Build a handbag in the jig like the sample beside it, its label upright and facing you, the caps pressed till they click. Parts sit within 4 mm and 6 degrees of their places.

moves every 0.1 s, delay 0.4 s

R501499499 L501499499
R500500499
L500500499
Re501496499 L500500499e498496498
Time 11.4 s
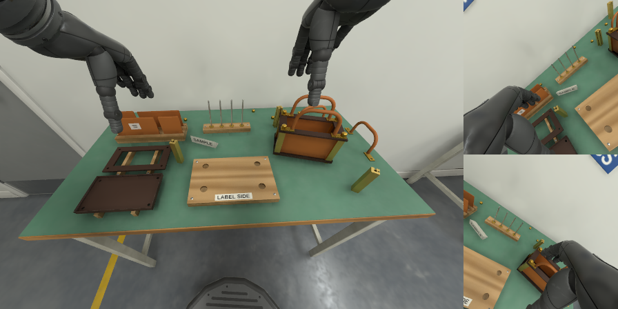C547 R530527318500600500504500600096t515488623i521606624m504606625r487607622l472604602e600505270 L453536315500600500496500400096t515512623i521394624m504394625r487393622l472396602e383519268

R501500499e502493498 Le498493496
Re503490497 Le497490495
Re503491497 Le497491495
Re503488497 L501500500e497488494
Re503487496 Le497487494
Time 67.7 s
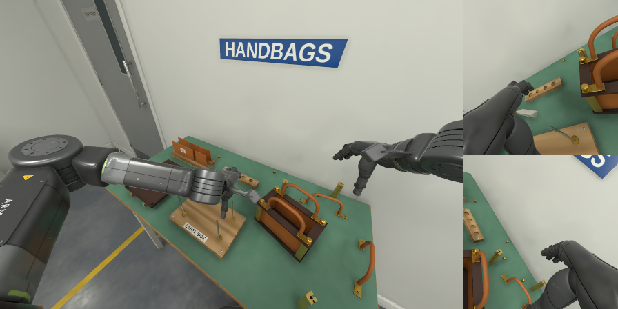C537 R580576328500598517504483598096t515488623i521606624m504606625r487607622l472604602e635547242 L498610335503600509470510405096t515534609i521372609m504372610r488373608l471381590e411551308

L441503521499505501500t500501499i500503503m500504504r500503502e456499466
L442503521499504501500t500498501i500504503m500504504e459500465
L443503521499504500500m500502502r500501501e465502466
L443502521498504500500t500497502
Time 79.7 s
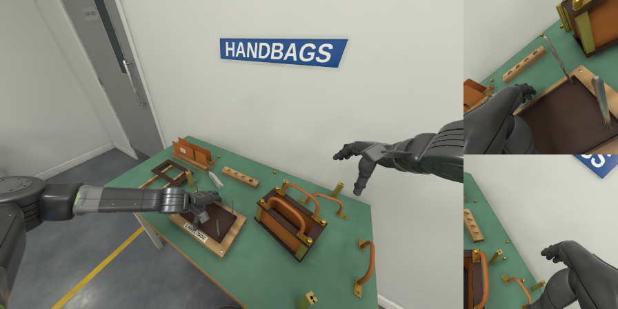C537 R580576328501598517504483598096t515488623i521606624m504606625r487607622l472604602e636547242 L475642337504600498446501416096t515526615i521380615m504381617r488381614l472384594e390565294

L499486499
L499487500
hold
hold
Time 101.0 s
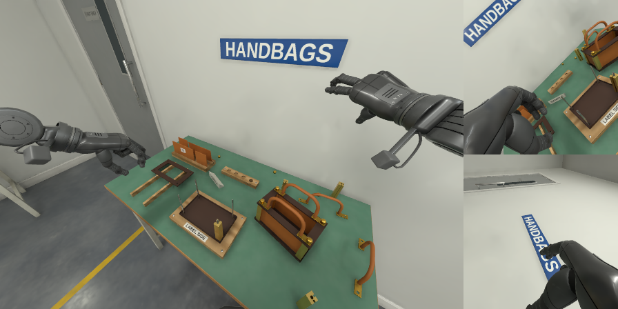C537 R576538352516557580446437556096t515488623i524605624m506606625r490540566l478539560e635543244 L426576334513598512428517433030t515476624i524430625m506431625r490460566l479461559e364549249

R501522475475520516500 L500500500
R501519473476519513500e495485505
R501516473479518511500e495485503
R501513474481517508500e495485503
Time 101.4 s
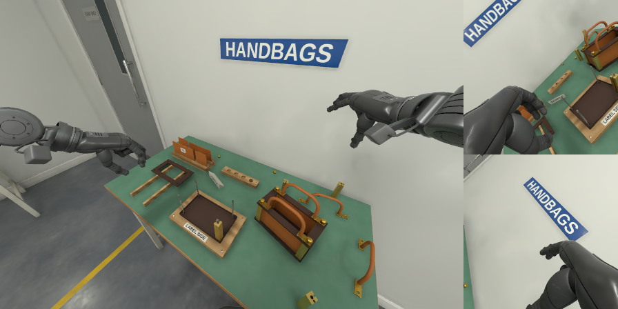C537 R576549345510585552479451584096t515488623i524605624m506606625r490540566l478539560e634538247 L426576335513598512428517433030t515476624i524430625m506431625r490460566l479461559e364549249

R501511476484515506500e495489503
R502507479486513504500e496490502
R502506482488511503500e497491501
R502503485491508501500
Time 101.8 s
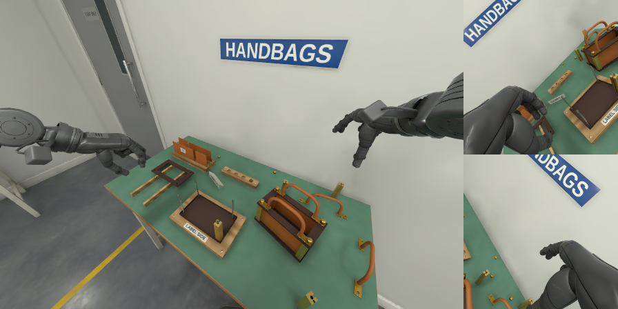C537 R576557334503597523508477597096t515488623i524605624m506606625r490540566l478539560e632533249 L426576335513598512428517433030t515476624i524430625m506431625r490460566l479461559e364549249

R501502488493506501500
R501502492496504500500
hold
hold
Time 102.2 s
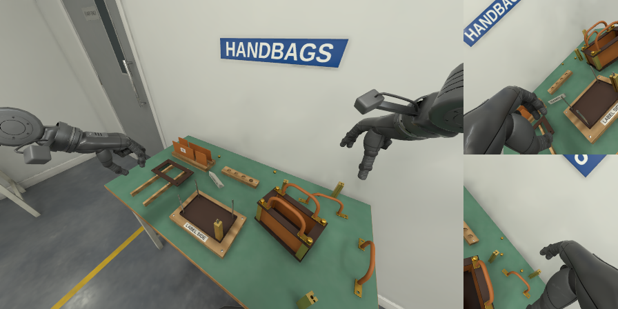C537 R576560324500600504526496596096t515488623i524605624m506606625r490540566l478539560e630528249 L426576335513598512428517433030t515476624i524430625m506431625r490460566l479461559e364549249

hold
hold
hold
R502500501
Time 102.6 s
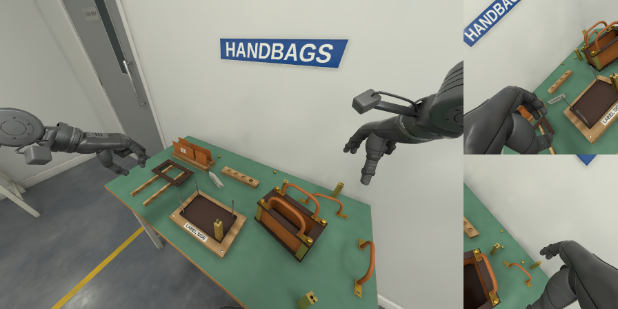C537 R576561322500600500530500595096t515488623i524605624m506606625r490540566l478539560e630528249 L426576335513598512428517433030t515476624i524430625m506431625r490460566l479461559e364549249

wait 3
R506507506500501501500t500504501i500493501m500496500
R511515511500502501500t500509501i500488501m500491500
R519526519499503500500t500511501i500486500m500488500
R524533523500504500500t500513500i500489500m500488500
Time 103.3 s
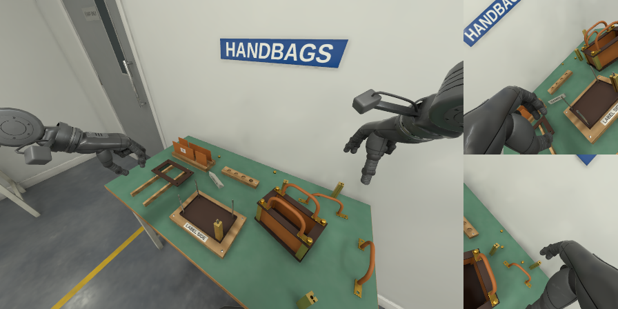C537 R577561322500600500530500595096t515488623i524605624m506606625r490540566l478539560e630528249 L426576335513598512428517433030t515476624i524430625m506431625r490460566l479461559e364549249

R528538528500505500500t500512500i500488500m500488500
R529540528500506500500t500512500i500487500m500488500e502511505
R529540529500506500500t500513500i500488500m500488500e500509508
R529540528501505500500t500511500i500495500m500488500e499509509
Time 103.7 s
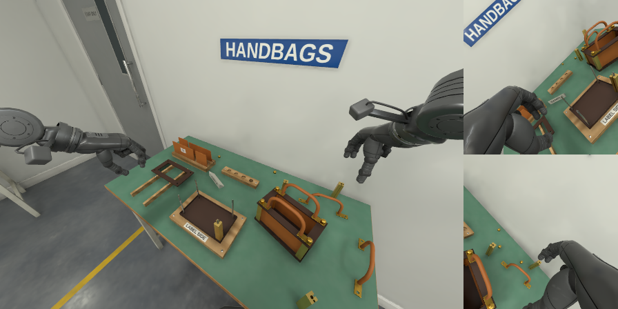C537 R581568327500600500532500595080t515498624i524591625m506595625r490540566l478539560e631531250 L426576335513598512428517433030t515476624i524430625m506431625r490460566l479461559e364549249

R529541528501505500500t500509500i500495500m500495500
R529540528501505500500t500502500m500495500e498514514
R529540528500506500500t500503500e497515517
R529540529500506500500t500509498i499495499m500494498r500500499l501500499e495513520
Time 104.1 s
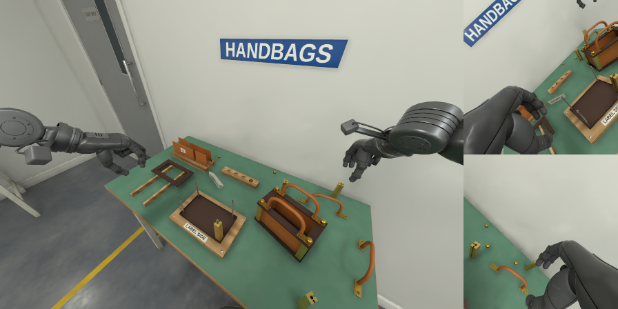C537 R592583338500600499539501592049t515514624i524576625m506580625r490540566l478539560e631535252 L426576335513598512428517433030t515476624i524430625m506431625r490460566l479461559e364549249

R528540529501506500500t500501500i499500500m500499500e494509519
R528539528501505500500t500499500i500501500
R526537526501505499500
R523531523501504499500r500500501
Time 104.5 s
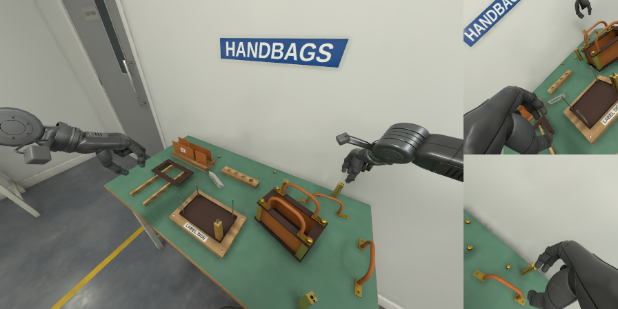C538 R604600350499600499546501589034t515522624i524571625m506572625r490540566l479539560e630541259 L426576334513598512428517433030t515476624i524430625m506431625r490460566l479461559e364549249

R517524518501503500500
R512515512501502500500
R505507505
R502501501500501500500
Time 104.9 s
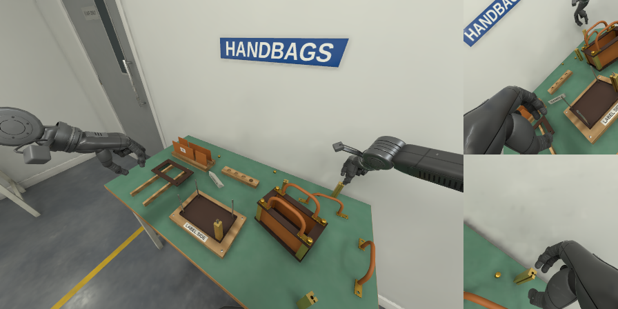C538 R614615360500600499552501585036t515522624i524572625m506572625r490540566l479539559e627544267 L426576334513598512428517433030t515476624i524430625m506431625r490460566l479461559e364549248

hold
hold
hold
hold
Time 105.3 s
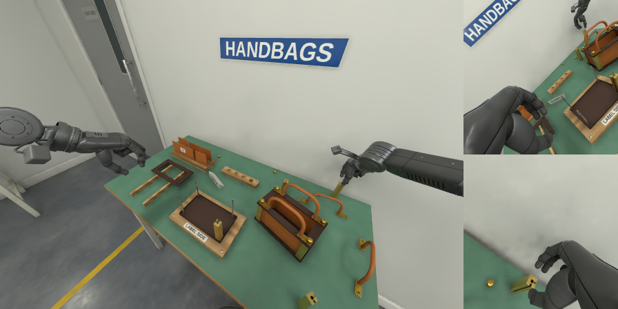C538 R617619363500600499554501584036t515522624i524572625m506572625r490540566l479539559e626546270 L426576334513598512428517433030t515476624i524430625m506431625r490460566l479461559e364549248

hold
hold
R499499499
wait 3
R501506500501501500500
R502513500501503499500
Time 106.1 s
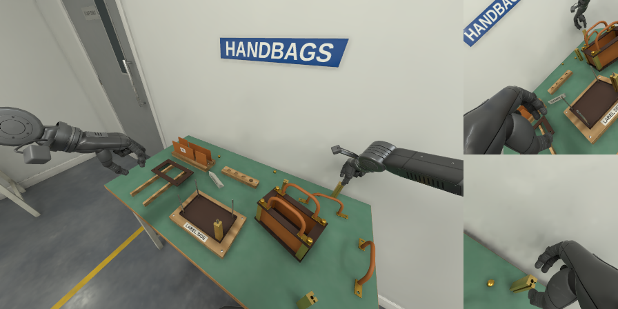C538 R617619363499600499554501584036t515522624i524572625m506572625r490540566l479539559e626546270 L426576334513598512428517433030t515476624i524430625m506431625r490460566l479461559e364549249

R502519500e498512505
R501520500
R500520499
R500518499
R500511499
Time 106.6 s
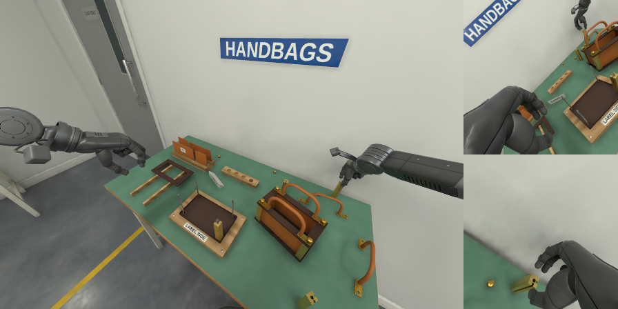C538 R618623363500600500556500583036t515522624i524572625m506572625r490540566l479539559e625548271 L426576334513598512428517433030t515476624i524430625m506431625r490460566l479461559e364549249

hold
hold
Rt500502500i500498500m500497500
Rt500504500i500496500m500495500
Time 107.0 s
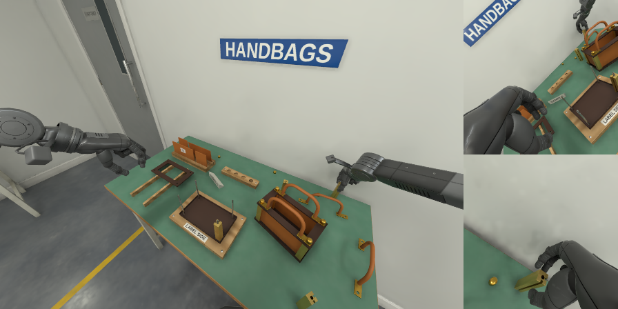C537 R618630363500600500556500583036t515522624i524572625m506572625r490540566l479539559e625552272 L426576335513598512428517433030t515476624i524430625m506431625r490460566l479461559e364549249

Ri500496500m500495500
Rt500503500i500496500m500495500
Rt500503500i500496500m500495500
Rt500503500i500496500m500495500
Rt500503500i500496500m500495500
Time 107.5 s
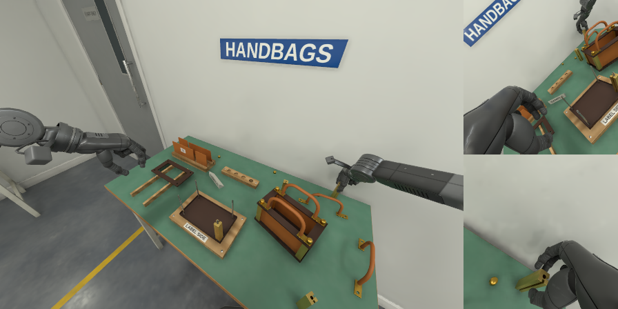C537 R618631363500600500556500583030t515524624i524569625m506569625r490540566l479539559e625552272 L426576335513598512428517433030t515476624i524430625m506431625r490460566l479461559e364549249

Rt500503500i500496500m500495500
Rt500504500i500496500m500495500
Rt500499500i500495500m500500499
Rt500501500i500499500m500498499
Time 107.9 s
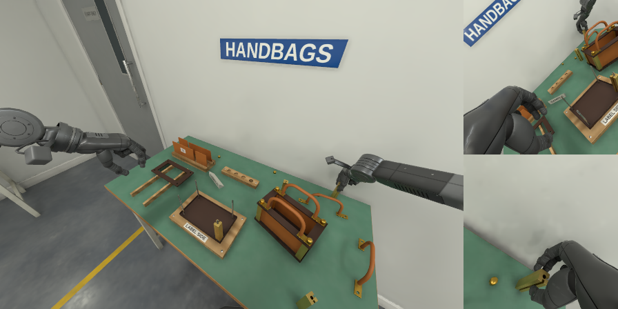C537 R618631363500600500556500583021t515528624i524564625m506563625r490540566l479539559e625552272 L426576335513598512428517433030t515476624i524430625m506431625r490460566l479461559e364549249

Rt500507498i499499499m500496498r500500499
Rt501513497i499497499m500494498r500500497l500500498
Rt501514496i499495498m500493497l500500497
Rr500500497
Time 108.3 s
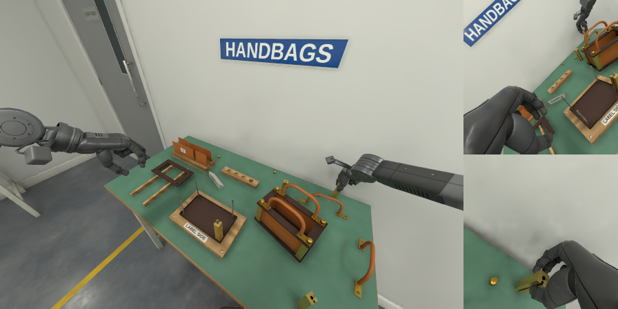C537 R618630363500600500556500583018t515528625i524561626m506560626r490540566l479539559e625552272 L426576335513598512428517433030t515476624i524430625m506431625r490460566l479461559e364549249

Ri499494498r500500497l501501497
Rr500500497
Rr500500497l500501498
Rr500500497l500500498
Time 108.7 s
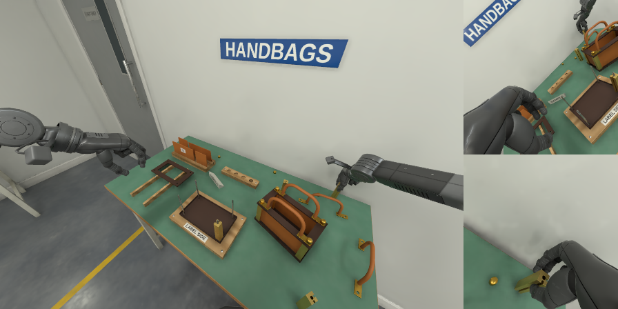C537 R618631363500600500556500583016t516530624i523561625m506560625r490540564l479539557e625552272 L426576335513598512428517433030t515476624i524430625m506431625r490460566l479461559e364549249

hold
R500493499r499501498l500501498
R500481499
R496467496
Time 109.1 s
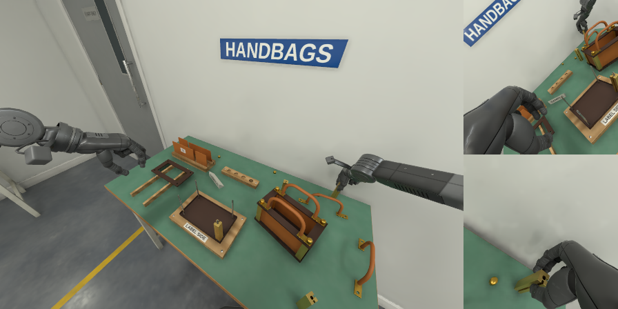C537 R618631363500600500556500583015t516530624i523561625m507560625r491540560l479540554e625552272 L426576335513598512428517433030t515476624i524430625m506431625r490460566l479461559e364549249

R489456490r500501499l500501499
R481453482
R475453477e507482482
R472455474r500501499
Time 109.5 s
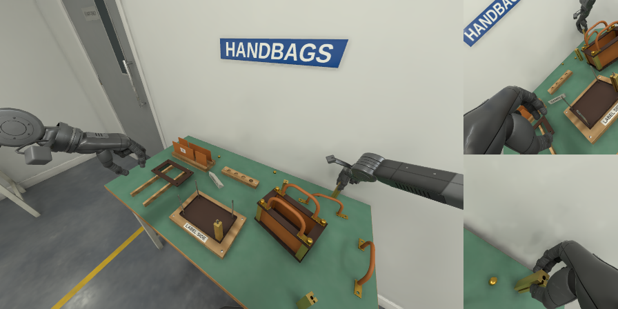C538 R618628363500600500556500583015t516530624i523561625m507560625r490541558l479541552e625551271 L426576334513598512428517433030t515476624i524430625m506431625r490460566l479461559e364549248

R471456473
R471456473
R471457473
R471457473
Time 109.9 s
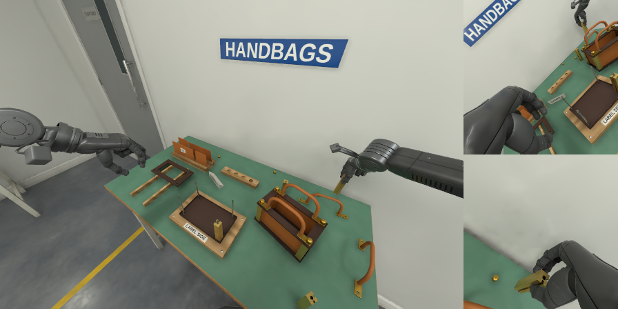C537 R610610357500600501556499583015t516530624i523561625m507560625r490541557l478542551e628544264 L426576334513598512428517433030t515476624i524430625m506431625r490460566l479461559e364549249

R471457473
R470457474e498483496
R470457474e496480498
R471458474
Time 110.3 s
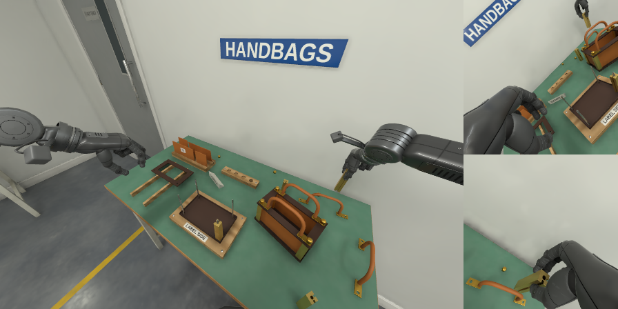C537 R601595348500600501556499583015t516530624i523561625m507560625r490542556l478542551e630541260 L426576334513598512428517433030t515476624i524430625m506431625r490460566l479461559e364549249

R474461476
R479468480
R484477486
R491486492
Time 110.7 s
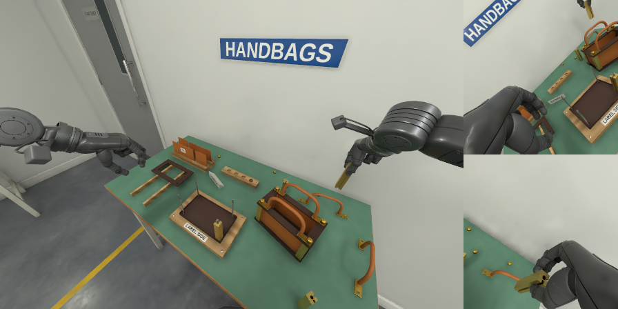C537 R589577336500600501556499583015t516530624i523561625m507560625r490542556l478542551e629534258 L426576334513598512428517433030t515476624i524430625m506431625r490460566l479461559e364549249

R496493497
hold
hold
hold
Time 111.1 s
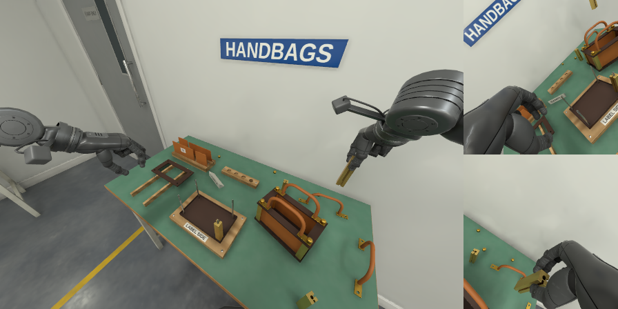C537 R581567329500600501556499583015t516530624i523561625m507560625r490542556l478542551e628530258 L426576335513598512428517433030t515476624i524430625m506431625r490460566l479461559e364549249

hold
R501500500
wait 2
B499502499
B498507495
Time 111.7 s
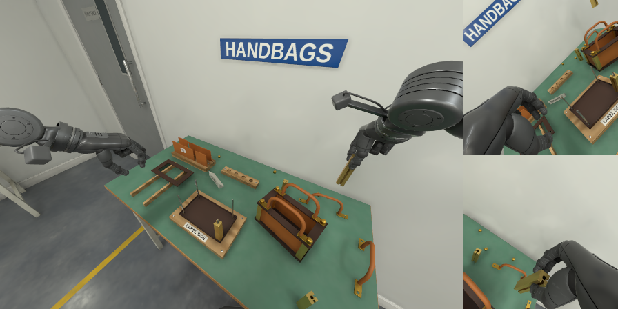C537 R581566329500600500556500583015t516530624i523561625m507560625r490542556l478542551e627529258 L426576335513598512428517433030t515476624i524430625m506431625r490460566l479461559e364549249

B496515490
B494524484
R495498499500500500500 B492532478
B490540473
B488547468
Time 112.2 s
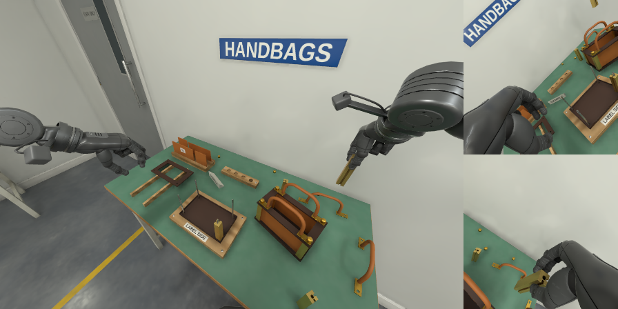C538 R580566329500600500556500583015t516530624i523561625m507560625r490542556l478542551e626530258 L425576334513599512428517433030t515476624i524430625m506431625r490460566l479461559e362549248

R499498500 B487553465
B486558461
B485562458
B485566455
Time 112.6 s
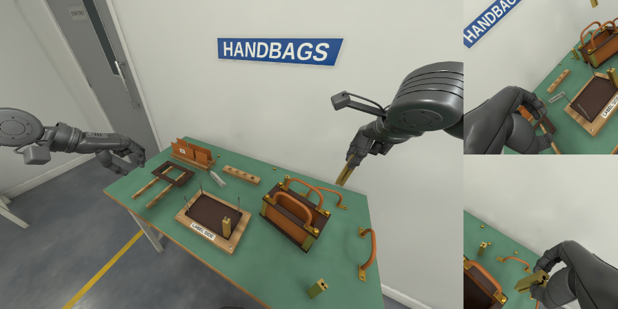C538 R580566329500600500556500583015t516530624i523561625m507560625r490542556l478542551e628529260 L425576334513599512428517433030t515476624i524430625m506431625r490460566l479461559e365549248

B484569454
R498499500 B484569454
B484569453
B485568454
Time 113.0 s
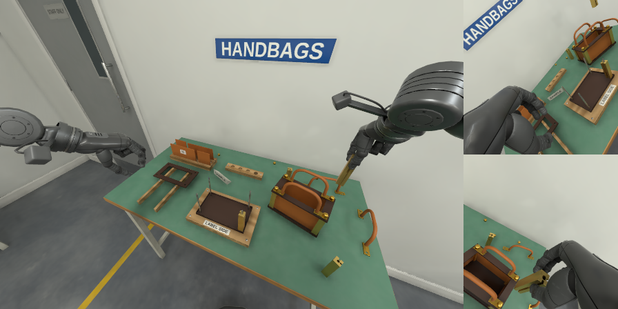C537 R581566329500600500556500583015t516530624i523561625m507560625r490542556l478542551e630530261 L426576335513599512428517433030t515476624i524430625m506431625r490460566l479461559e366549247

B485566455
B485563458
B486559460
B486555463
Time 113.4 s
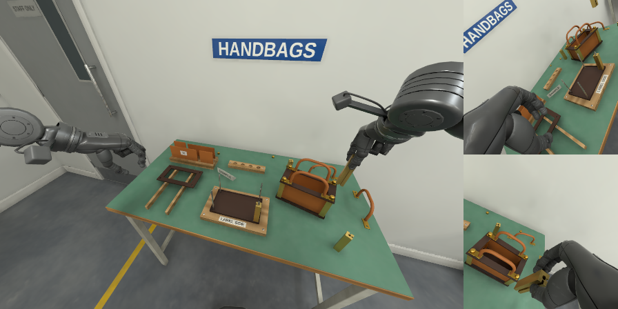C537 R581566329500600500556500583015t516530624i523561625m507560625r490542556l478542551e628530259 L426576335513598512428518433030t515476624i524430625m506431625r490460566l479461559e364549249

B488549467
B490541472
B492534477
B493526482
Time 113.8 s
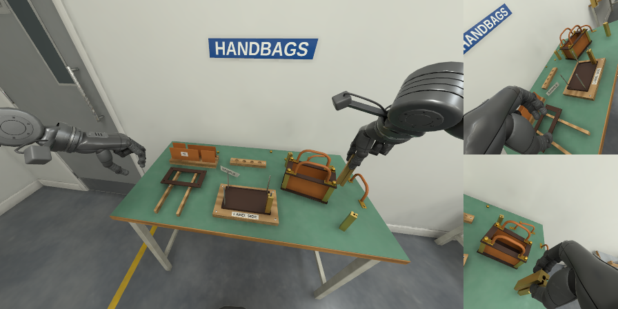C537 R581566329500600500556500583015t516530624i523561625m507560625r490542556l478542551e628530259 L426576335513598512428517433030t515476624i524430625m506431625r490460566l479461559e364549249

B495518488
B497510493
hold
Rt499512497i500494498m499493498r500501499
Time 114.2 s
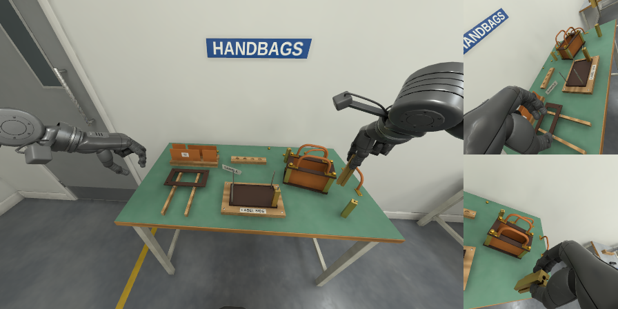C537 R581566329500600500556500583015t516530624i523561625m507560625r490542556l478542551e629530258 L426576335513598512428518433030t515476624i524430625m506431625r490460566l479461559e365549249

hold
hold
hold
hold
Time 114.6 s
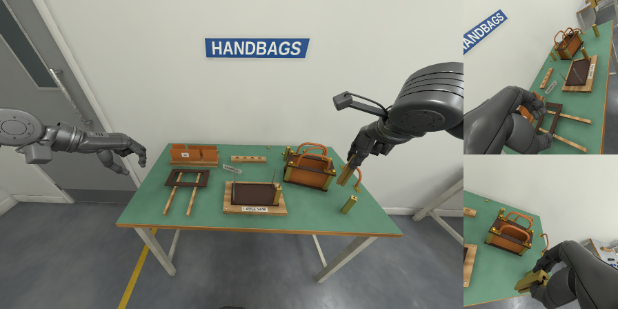C537 R581566329500600500556500583015t516530624i523561625m507560625r490542556l478542551e628530258 L426576335513598512428517433030t515476624i524430625m506431625r490460566l479461559e364549249

hold
Rt501513497i499495499
hold
hold
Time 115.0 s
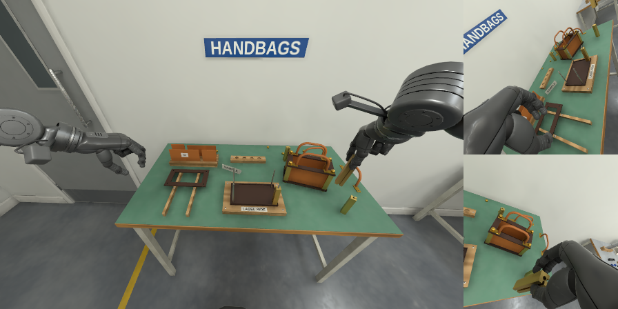C537 R581566329500600500556500583015t515530624i524560625m506560626r490543556l478542551e628530258 L426576335513598512428517433030t515476624i524430625m506431625r490460566l479461559e364549249

hold
R492502505500498500500
R482505511500496500500
R469510519500494500500
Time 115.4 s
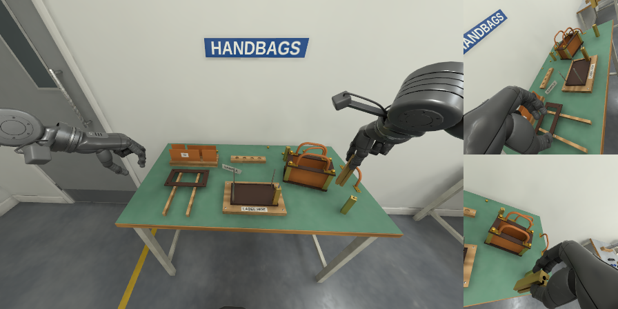C537 R581566329500600500556500583015t515530624i524560625m506560626r490543556l478542551e627530258 L426576334513598512428517433030t515476624i524430625m506431625r490460566l479461559e364549249

R460512524500492500500
R453515527500491500500e473489537
R451515528500490500500t502513496e470491538
R451515528501490500500e468493537
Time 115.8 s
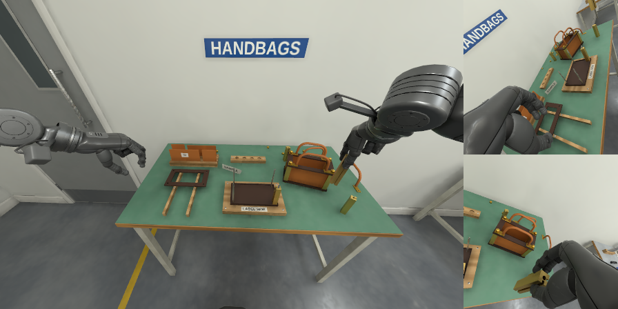C537 R575568333500600500553500585015t515530624i524560626m506560626r490543556l478542551e624528263 L426576335513598512428517433030t515476624i524430625m506431625r490460566l479461559e364549249

R452515528501490501500e467498536
R452515528501490501500e465500535
R452516529500490501500e464503534
R452515529500490500500
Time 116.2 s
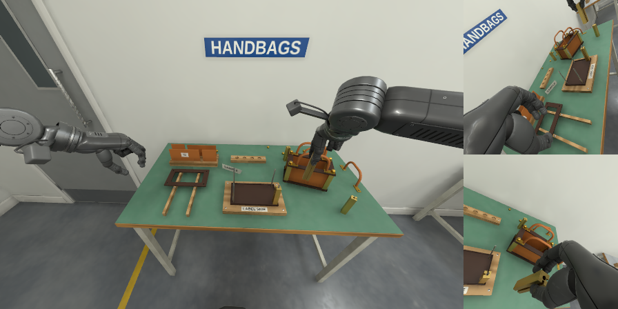C538 R559573342500600499543500590015t515530624i524560626m506560626r490543556l478542551e617525274 L426576334513598512428517433030t515476624i524430625m506431625r490460566l479461559e364549249

R453515528501490500500
R452515528501490500500
R452515528501490501500e459510525
R452515528501490501500e457510523
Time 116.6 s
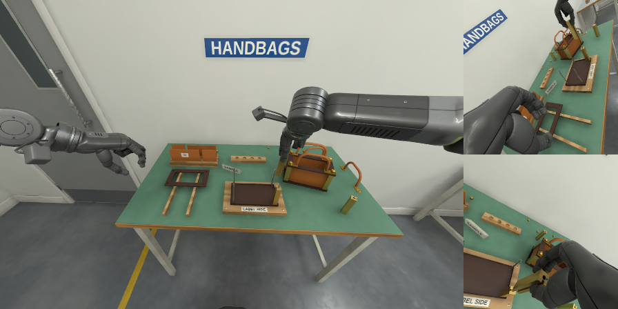C537 R540580353500600499531501595015t516530624i524561626m506560626r490543556l478542551e603525288 L426576335513598512428517433030t515476624i524430625m506431625r490460566l479461559e364549249

R454514527501490501500
R457512526501490500500
R462512523501492500500
R472508516501494500500
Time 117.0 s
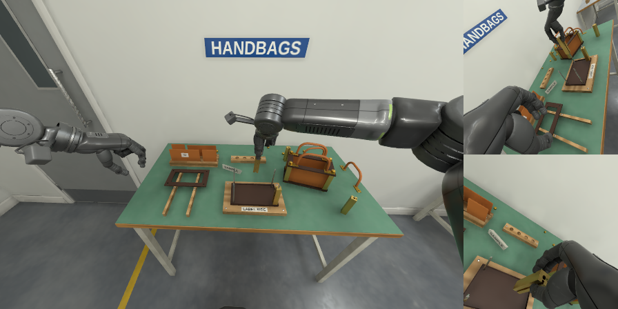C538 R519587365500600499516501599015t516530624i524561626m506560626r490543556l478542551e584529301 L426576334513598511428517433030t515476624i524430625m506431625r490460566l479461559e364549248

R482504510501496501500
R493500504
hold
R502499499
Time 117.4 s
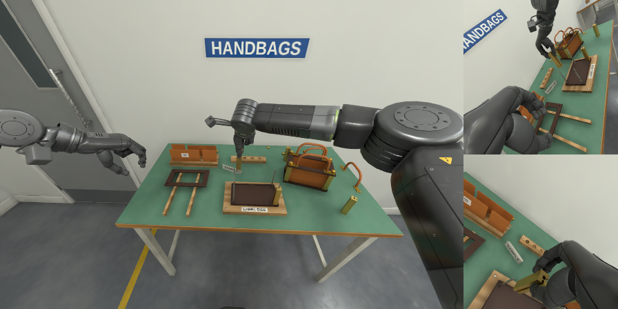C538 R505591373501600500506500600015t516530624i524561626m506560626r490543556l478542551e573534306 L426577334513598511428517433030t515476624i524430625m506431625r490460566l479461559e364549248

hold
hold
Rt501512497i499494498
R501498499
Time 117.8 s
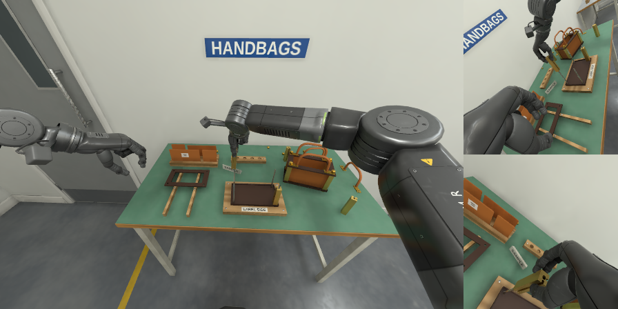C538 R502592375500600500503500600015t516530624i524561626m506560626r490543556l478542551e568536307 L426576334513598512428517433030t515476624i524430625m506431625r490460566l479461559e364549248

R502497498
hold
hold
hold
R501499500500499499500
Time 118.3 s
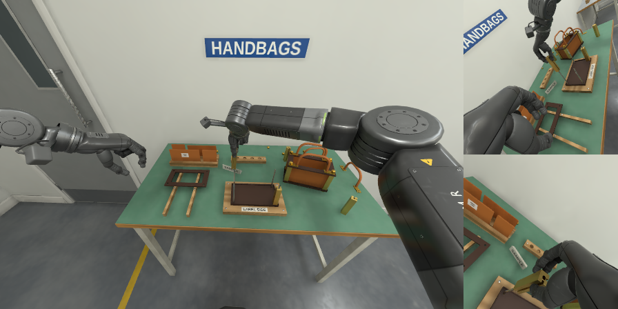C538 R502593375500600500504500600015t516530624i524560625m506559626r490543556l478542551e568536307 L426576334513598512428517433030t515476624i524430625m506431625r490460566l479461559e364549248

R501500500500497498500
R501501500501496498500
R501502500501496498500
R501503500
R501504500
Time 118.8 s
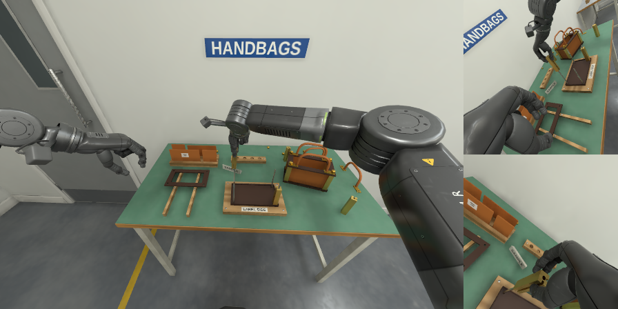C538 R502592375500600500503500600015t516530624i524560625m506559626r490543556l478542551e568536307 L426576334513598512428517433030t515476624i524430625m506431625r490460566l479461559e364549248

R501505499
R501505499
R501503499
R501501499
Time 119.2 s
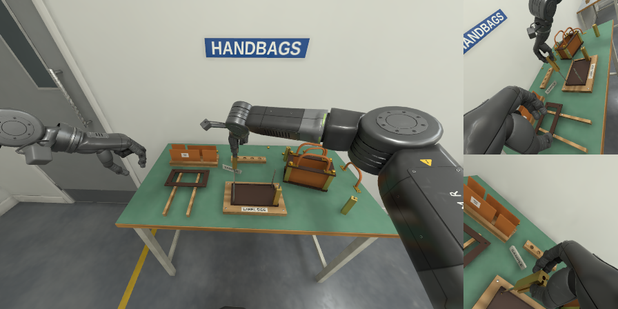C538 R502594376503600501499499600015t516530624i524560625m506559626r490543556l478542551e568537307 L426576334513598512428517433030t515476624i524430625m506431625r490460566l479461559e364549248

hold
hold
hold
R501511499e497502501
